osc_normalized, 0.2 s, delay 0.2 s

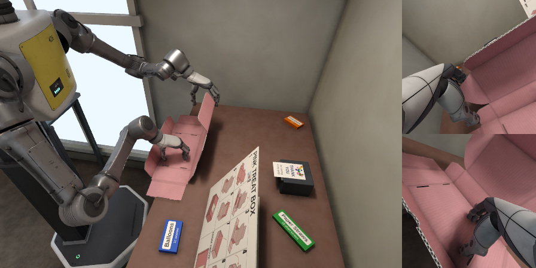R 483 -24 798, 0 1 -100, 99 15 0, 68, tips 12 9 134, 25 94 135, 7 93 135, -11 94 131. L 636 137 967, 8 -8 -99, -97 21 -9, 84, tips 11 -3 134, 24 -106 135, 7 -101 135, -12 -100 131. Base. Camera 553 -761 1551, 5 76 -65, 100 -8 -1

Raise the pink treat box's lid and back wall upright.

[0.000, 0.000, 0.000, 0.000, 0.000, 0.000, -0.38, 0.000, 0.000, 0.000, 0.000, 0.000, 0.000, 0.000, 0.000, 0.000, 0.000, 0.000, 0.000, -0.141, 0.038, 0.000, -0.064, -0.083, -0.006, -0.51, 0.000, 0.000, 0.000, 0.000, 0.014, 0.002, 0.000, 0.000, 0.000, 0.000, 0.000, 0.000, 0.000, 0.000, 0.000]
